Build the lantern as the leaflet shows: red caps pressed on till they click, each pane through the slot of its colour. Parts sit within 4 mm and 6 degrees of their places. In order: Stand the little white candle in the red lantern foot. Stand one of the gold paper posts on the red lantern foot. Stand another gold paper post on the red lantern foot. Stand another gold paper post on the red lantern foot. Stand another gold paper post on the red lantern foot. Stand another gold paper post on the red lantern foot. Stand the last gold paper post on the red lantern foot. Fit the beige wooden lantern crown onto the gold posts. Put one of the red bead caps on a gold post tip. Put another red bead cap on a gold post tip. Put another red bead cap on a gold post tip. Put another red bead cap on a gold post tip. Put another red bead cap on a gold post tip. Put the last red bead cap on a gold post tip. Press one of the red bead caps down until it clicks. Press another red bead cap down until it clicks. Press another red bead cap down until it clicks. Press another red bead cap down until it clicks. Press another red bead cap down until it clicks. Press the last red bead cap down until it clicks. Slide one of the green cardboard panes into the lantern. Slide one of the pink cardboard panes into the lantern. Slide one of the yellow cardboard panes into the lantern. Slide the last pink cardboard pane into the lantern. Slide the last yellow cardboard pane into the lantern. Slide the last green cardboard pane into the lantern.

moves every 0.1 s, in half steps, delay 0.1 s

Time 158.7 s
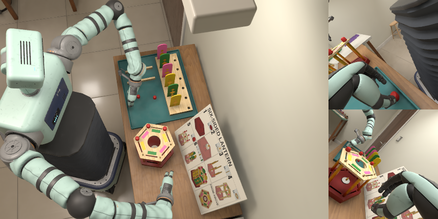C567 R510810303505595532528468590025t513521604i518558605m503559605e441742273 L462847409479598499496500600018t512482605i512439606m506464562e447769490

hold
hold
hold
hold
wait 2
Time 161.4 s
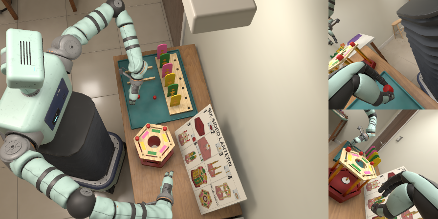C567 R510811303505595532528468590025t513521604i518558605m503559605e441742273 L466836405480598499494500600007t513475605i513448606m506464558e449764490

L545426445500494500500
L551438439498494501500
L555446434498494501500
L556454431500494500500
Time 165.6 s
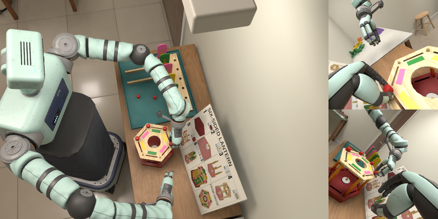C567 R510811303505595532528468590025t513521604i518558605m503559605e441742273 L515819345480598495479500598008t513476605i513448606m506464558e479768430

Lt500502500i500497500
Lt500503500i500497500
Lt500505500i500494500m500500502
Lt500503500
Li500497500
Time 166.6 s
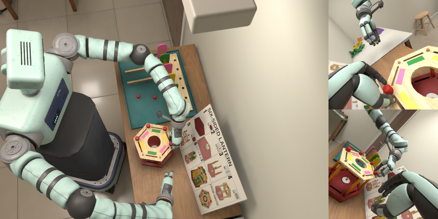C567 R510811303505595532528468590025t513521604i518558605m503559605e441742273 L515819345480598495479500598016t512481605i513441605m506464562e479768430

L494462513500496500500
L490460533502492499500
L486466559501488497500
L479478585500484496500e488470593
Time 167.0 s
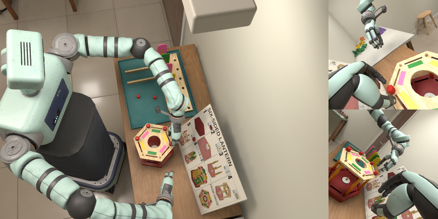C567 R510811302505595532528468590025t513521604i518558605m503559605e441742273 L514812350481598495475500597019t512483605i513439605m506464562e479764435

L475492602501478494500
L473504606504474495500
L472516604504472495500
L471526599504472495500
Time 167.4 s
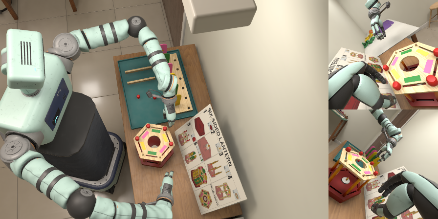C567 R510811303505595532528468590025t513521604i518558605m503559605e441742273 L509812371487599494458500591019t512483605i513439605m506464562e474757457

L472532597504470495500
L471538592506468494500
L470546590506468494500
L471552588506470494500
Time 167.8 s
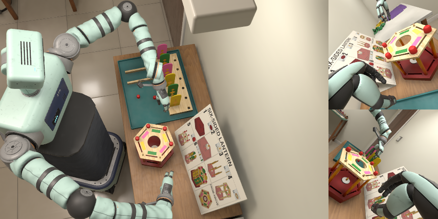C567 R510811303505595532528468590025t513521604i518558605m503559605e441742273 L503820392493600494438501579019t512483605i513439605m506464562e464754476

L472556582507472496500
L473562579507472496500
L474568574507474496500
L476572566505478497500
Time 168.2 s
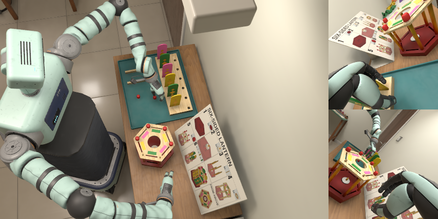C567 R510811303505595532528468590025t513521604i518558605m503559605e441742273 L498834411498600497422500563019t512483605i513439605m506464562e453758487

L482564550505484497500
L488550529503490498500
L493530512
L497510502502498499500
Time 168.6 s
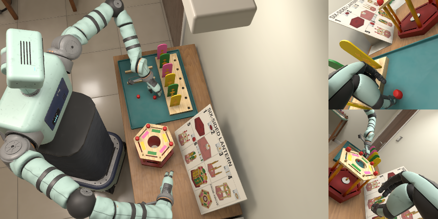C567 R510811303505595532528468590025t513521604i518558605m503559605e441742273 L495847420499600499416500555019t512483605i513439605m506464562e447765491

L497500499
hold
hold
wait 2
L498496497
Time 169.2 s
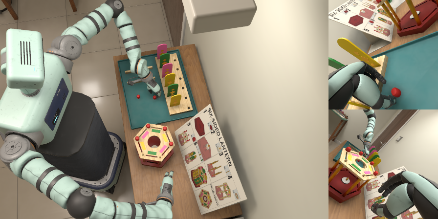C567 R510811303505595532528468590025t513521604i518558605m503559605e441742273 L495848421500600500416500554019t512483605i513439605m506464562e447766491

hold
L499496498
hold
hold
L497512499
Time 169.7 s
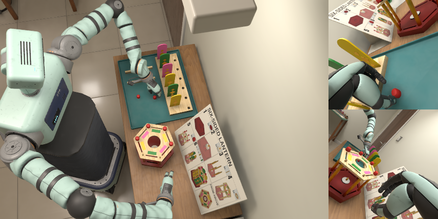C567 R510811303505595532528468590025t513521604i518558605m503559605e441742273 L495848420500600500416500554019t512483605i513439605m506464562e447766491

L496526498t501495499i500502500
L497530499t501493499i500504500
L497528499t500494500
L497516499i500504500
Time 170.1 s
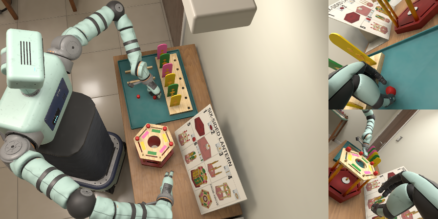C567 R510811303505595532528468590025t513521604i518558605m503559605e441742273 L494854420500600500416500554013t513478604i513441605m506464562e447770490

Lt500497500i500504500
Lt500496500
Lt500496500i500504500
Lt500496500i500504500
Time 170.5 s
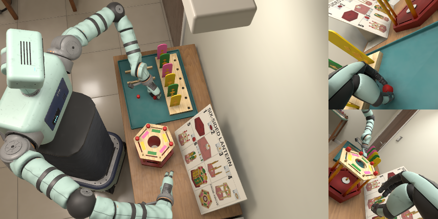C567 R510811303505595532528468590025t513521604i518558605m503559605e441742273 L494855420500600500416500554008t513474605i513445605m506464562e447772490

Lt500498499i500502499
Lt500497499i500503499m500500498
Lt500495499i500505499
L499494498m500500497
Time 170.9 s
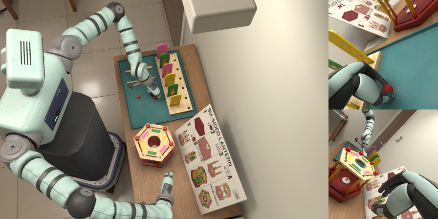C567 R510811303505595532528468590025t513521604i518558605m503559605e441742273 L494855420500600500416500554007t513474604i513446605m506464561e447772490

L499482498t500495499
L499464498
L501446483500502500500
L505432463500506500500m500500499
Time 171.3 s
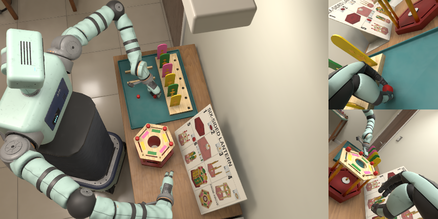C567 R510811303505595532528468590025t513521604i518558605m503559605e441742273 L495850419500600500416500554006t513473605i513446605m506464559e447769490

L508424445500508500500e532466479
L507422434500510500500
L506424425500512500500
L503428420500514500500
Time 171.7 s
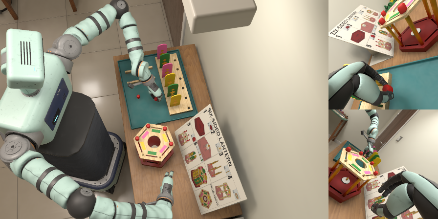C567 R510811303505595532528468590025t513521604i518558605m503559605e441742273 L497834407500600500420500560006t513473605i513446605m506463558e453762486

L499432417500514500500
L495436415500514500500
L493442412500514500500
L491448408498516501500
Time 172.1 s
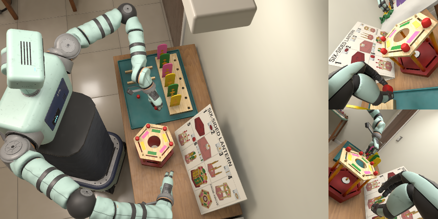C567 R510811303505595532528468590025t513521604i518558605m503559605e441742273 L497820388500600501427500568006t513473605i513446605m506463558e463759477

L488454403497516499500e545488426
L483462404499516498500
L479470401499514498500
L474478400500514500500
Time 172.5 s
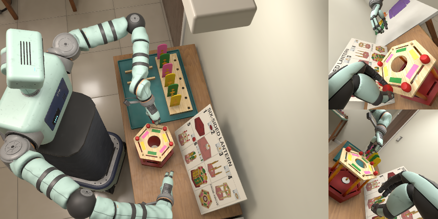C567 R510811303505595532528468590025t513521604i518558605m503559605e441742273 L494811367500600500435500576006t513473605i513446605m506463558e473756461

L471486400500514500500
L468496402497512499500
L464510407497510499500
L465522416499508498500
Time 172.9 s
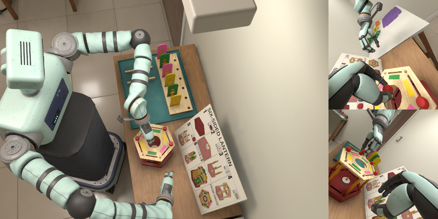C567 R510811302505595532528468590025t513521604i518558605m503559605e441742273 L488810345500600500443500582006t513473605i513446605m506463558e479757441

L473524439499506498500
L481524467
L491514489498502501500
hold
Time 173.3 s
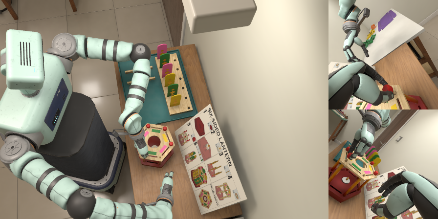C567 R510811302505595532528468590025t513521604i518558605m503559605e441742273 L483815333500600501446500584006t513473605i513446605m506463558e480762426

hold
L498496501499500498500
hold
L497498502
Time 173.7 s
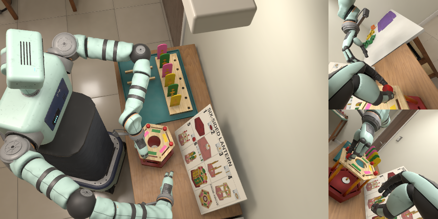C567 R510811303505595532528468590025t513521604i518558605m503559605e441742273 L483815333500600500447500585006t513473605i513446605m506463558e480763426

hold
L498500504
L497504507
L497506507
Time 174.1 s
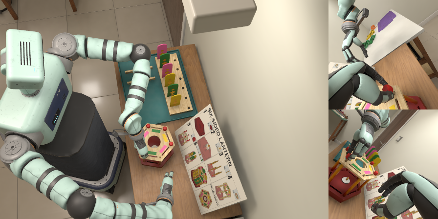C567 R510811302505595532528468590025t513521604i518558605m503559605e441742273 L483816333500600500447500585006t513473605i513446605m506463558e480763426

L498508504
L498510501
L498510501
L498506501
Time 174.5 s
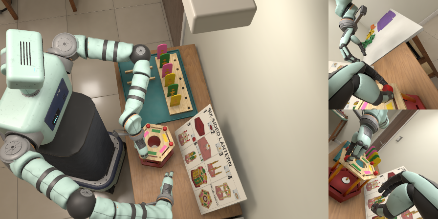C567 R510811302505595532528468590025t513521604i518558605m503559605e441742273 L483819333500600500447500585006t513473605i513446605m506463558e480764427

hold
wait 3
L498498504
hold
hold
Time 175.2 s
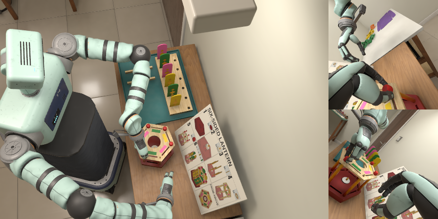C567 R510811302505595532528468590025t513521604i518558605m503559605e441742273 L483819333500600500447500585006t513473605i513446605m506463558e479765427

hold
Lt500498499i501502499
Lt500501500i500501500
Li500499500
Lt500501500i500498500
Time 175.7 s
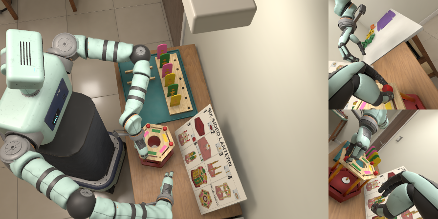C567 R510811302505595532528468590025t513521604i518558605m503559605e441742273 L483819334500600500447500585008t513474605i513445606m506463558e479765427

Lt500502500i500497500
Lt500503500i500497500
Lt500505500i500497500m500500502
hold
Lm499500503
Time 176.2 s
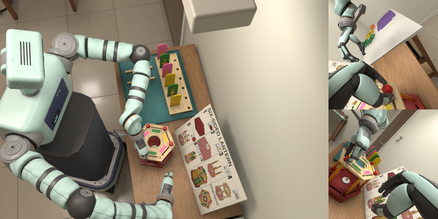C567 R510811302505595532528468590025t513521604i518558605m503559605e441742273 L483819334500600500447500585013t512478605i513442605m506464559e479765427

Lm499500503
L498490501t500503500i500498500
L498476504
L496464517500502500500
